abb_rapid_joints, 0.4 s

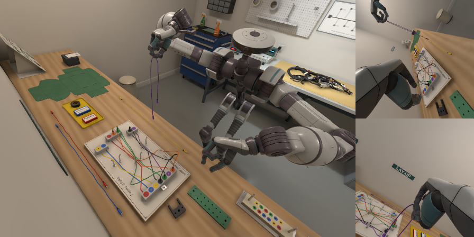R joints 143 63 -70 123 -115 84 -123, 684 -251 451, 43 0 -90, 90 0 43, 0, tips 25 57 133, 28 72 135, 9 56 79. L joints 119 62 -74 99 109 -50 -67, 823 247 225, 60 -10 -79, -1 99 -13, 10, tips 21 -36 153, 23 -79 155, 8 -54 93. Torso joints 356. Base. Camera 1207 352 777, -59 -45 -67, -68 72 11
T_ROB_R: MoveAbsJ [142.8,63.3,-70.0,122.8,-114.8,84.4,-122.8], vmax, fine, tool0;
T_ROB_R: g_MoveTo 0.0;
T_ROB_R: Set_thumb [25.4,56.5,132.9];
T_ROB_R: Set_index [27.8,72.1,135.0];
T_ROB_R: Set_middle [8.8,55.9,78.7];
T_ROB_L: MoveAbsJ [119.5,61.7,-73.7,99.2,109.1,-50.0,-67.3], vmax, fine, tool0;
T_ROB_L: g_MoveTo 10.2;
T_ROB_L: Set_thumb [21.5,-36.3,152.9];
T_ROB_L: Set_index [23.4,-79.3,155.3];
T_ROB_L: Set_middle [8.4,-54.4,93.1];
Set_torso [355.8];
Set_base [0.0,0.0,0.0];

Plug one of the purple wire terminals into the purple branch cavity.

T_ROB_R: MoveAbsJ [148.9,57.0,-69.1,111.4,-111.1,87.5,-128.8], vmax, fine, tool0;
T_ROB_R: Set_thumb [28.8,76.1,118.9];
T_ROB_R: Set_index [31.0,52.9,123.1];
T_ROB_R: Set_middle [8.9,55.9,78.6];
T_ROB_L: MoveAbsJ [122.4,55.6,-77.2,103.9,99.5,-46.5,-53.4], vmax, fine, tool0;
T_ROB_L: g_MoveTo 10.5;
T_ROB_L: Set_thumb [21.4,-35.9,152.7];
T_ROB_L: Set_index [23.4,-79.2,155.3];
T_ROB_L: Set_middle [8.3,-54.3,92.2];
Set_torso [354.8];
